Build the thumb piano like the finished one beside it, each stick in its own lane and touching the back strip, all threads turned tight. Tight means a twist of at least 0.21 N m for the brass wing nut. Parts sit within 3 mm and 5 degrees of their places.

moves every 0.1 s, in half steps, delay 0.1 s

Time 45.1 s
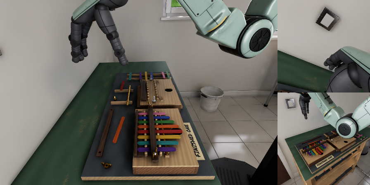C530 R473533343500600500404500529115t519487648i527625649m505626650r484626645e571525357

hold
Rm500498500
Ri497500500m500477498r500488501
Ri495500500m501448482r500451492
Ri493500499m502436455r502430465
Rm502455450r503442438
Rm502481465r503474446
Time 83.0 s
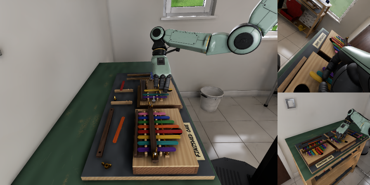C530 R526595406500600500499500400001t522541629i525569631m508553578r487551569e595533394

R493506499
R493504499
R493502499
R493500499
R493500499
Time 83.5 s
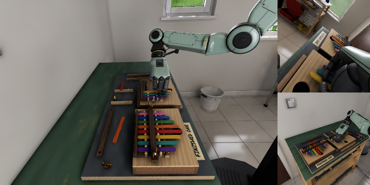C530 R524596406500600500499500400001t522541629i525569631m508553578r487551569e594533394

hold
hold
hold
Rt500502499i500498499
Rt500501500i500499500
Rt500499500i500501500
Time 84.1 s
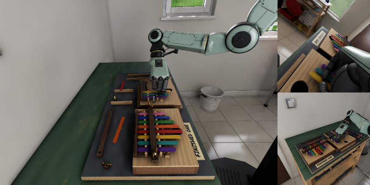C530 R524596406500600500499500400001t523541629i525569631m508553578r487551569e593532394

hold
Rt500498500i500502500
Rt500496500i499505500m500499504r500499504
Ri499506500m500500507r500499506
Rt499499500m500500507r500499507
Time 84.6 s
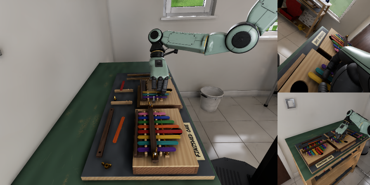C530 R524596406499600500499500400004t523539629i525571631m508553579r487550570e593532394

Rm500500507r500499506
Rr500499504
R500488503500502500500m500500503
R499466507500504500500r500500501
R498450522498514499500r500500501
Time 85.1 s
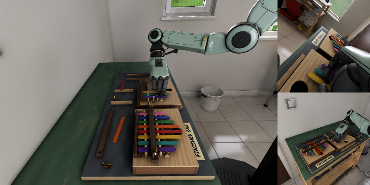C530 R524595406499600500498500400007t522538629i524576631m508552589r487549579e594532394

R496444543498530499500
R494452565500544500500
R492470578500552500500
R492488583500556500500
R492500583500558500500
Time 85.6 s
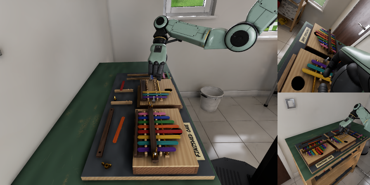C530 R522582422500600499462499407007t522538629i524576631m508553589r487549580e597532401

R492508583501558498500
R491514585503558500500
R491520582502558501500
R491524582502558501500
R491528585503558500500
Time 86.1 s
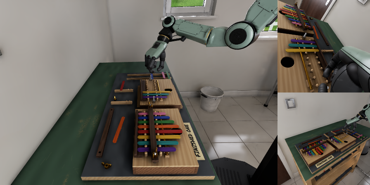C530 R520585443500600499422499437007t522538629i524576631m508553589r487549580e600532405

R491532585503558500500
R490536579503556502500
R492540573504552501500
R495538557503540500500
R497532539503526500500
